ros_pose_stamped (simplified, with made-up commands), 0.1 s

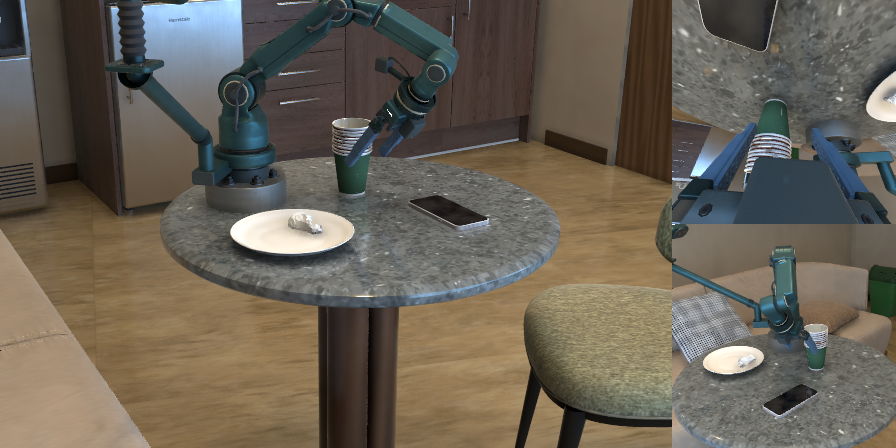R 218 46 89, -57 32 -76, -50 -87 1, 80. Camera 557 -1497 552, -23 91 -35, 97 25 0
pose: {position: {x: 0.2179, y: 0.0464, z: 0.0891}, orientation: {x: -0.906, y: 0.242, z: 0.336, w: 0.085}}
gripper: {position: 0.0797}

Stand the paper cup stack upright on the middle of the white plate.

pose: {position: {x: 0.2176, y: 0.0671, z: 0.0916}, orientation: {x: -0.894, y: 0.237, z: 0.367, w: 0.098}}
